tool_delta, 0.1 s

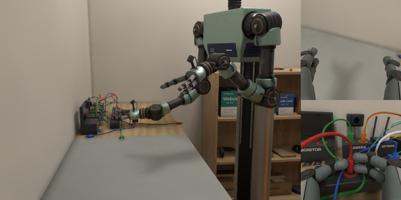R -208 374 1635, -99 10 7, 6 -7 100, 8, tips 0 -13 128, 12 11 130, -12 12 130. L 85 157 1158, -83 41 -38, -41 0 91, 126, tips 0 75 145, 12 -74 147, -12 -74 147. Base. Camera 1228, 0 17 99, 100 1 0

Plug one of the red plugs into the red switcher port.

R501500491500500500513t500493501i500507500m500507500 L500500501 B500500500
